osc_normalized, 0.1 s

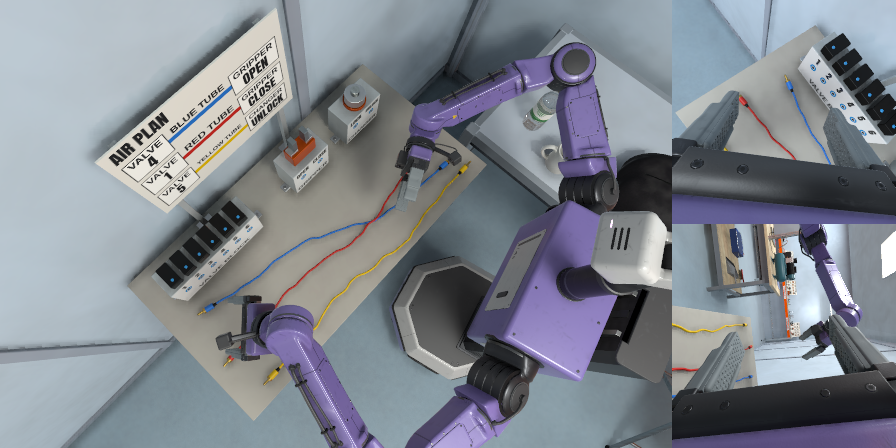R 425 -16 255, -25 97 -6, -6 4 100, 94. L 603 425 283, 58 28 -76, 51 -85 8, 94. Base. Camera 417 325 1188, 13 -22 -97, -86 -51 0

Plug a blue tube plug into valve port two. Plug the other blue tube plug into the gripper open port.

[-0.064, -0.043, -0.073, -0.100, -0.047, 0.139, -1.00, 0.047, -0.001, -0.067, 0.014, 0.009, 0.052, -1.00, 0.000, 0.000, 0.000]
